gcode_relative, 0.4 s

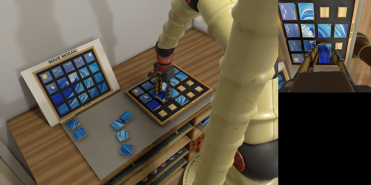R 616 -16 84, 1 1 -100, -93 -37 -1, 50. Base. Camera -159 341 940, 68 -20 -70, -33 -94 -5

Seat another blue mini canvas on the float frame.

G91 G1 X2.1 Y-3.8 Z-3.4 A0.0 B0.3 C-2.1 S45.5
